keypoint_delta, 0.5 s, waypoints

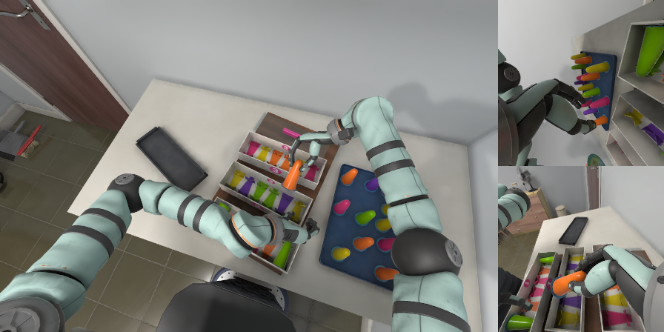R 101 549 255, -39 64 -66, -69 28 67, 16, tips 13 25 104, 17 53 105, 4 55 105. L 104 599 124, 34 70 63, -86 -3 50, 34, tips 12 -15 104, 17 -62 105, 3 -62 105. Base. Camera 760, -4 91 42, 100 5 0

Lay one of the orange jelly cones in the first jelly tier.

R509499481491508514510498493t500510497i499494498m500497499 L504487509493500502503499501t501501500i500497500m500497500 B500500500
